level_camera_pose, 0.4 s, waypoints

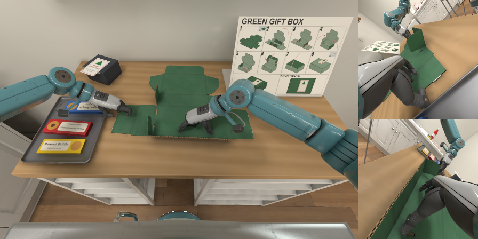R 57 498 303, -3 100 1, -100 -3 8, 74, tips 14 -17 120, 15 101 125, 6 44 74. L -235 501 375, 13 99 10, -99 13 2, 28, tips 16 -17 106, 16 -77 108, 6 -44 75. Base. Head 0 54. Camera 511, 0 81 58, 100 0 0
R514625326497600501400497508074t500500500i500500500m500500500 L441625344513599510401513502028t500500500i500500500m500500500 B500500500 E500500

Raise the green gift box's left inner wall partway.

R515627326500600500400500507058t501500500i501489502 L441628344513599510401513502029t500501499 E503499
